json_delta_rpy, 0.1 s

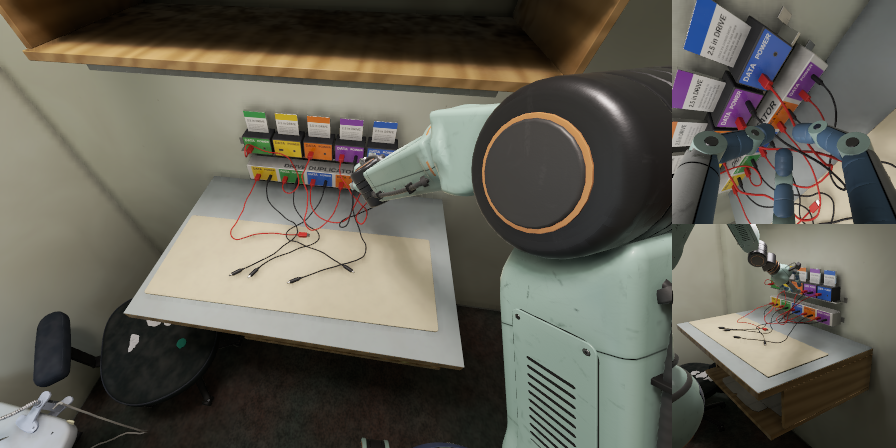R 635 212 1063, 79 4 -62, -62 -4 -79, 20, tips 0 -18 145, 16 9 146, -15 9 145. Base. Head 8 50. Camera 47 221 1554, 64 9 -77, 14 -99 0

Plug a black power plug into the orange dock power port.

{"arm": {"position": {"x": -10.4, "y": 2.5, "z": -1.5}, "rotation": {"roll": -1.3, "pitch": 1.2, "yaw": 3.1}, "grip": 0.05, "thumb": {"thumb_x": 0.0, "thumb_y": 5.3, "thumb_z": -2.1}, "index": {"index_x": -7.3, "index_y": -4.7, "index_z": -3.3}, "middle": {"middle_x": 7.2, "middle_y": -3.9, "middle_z": -3.3}}}
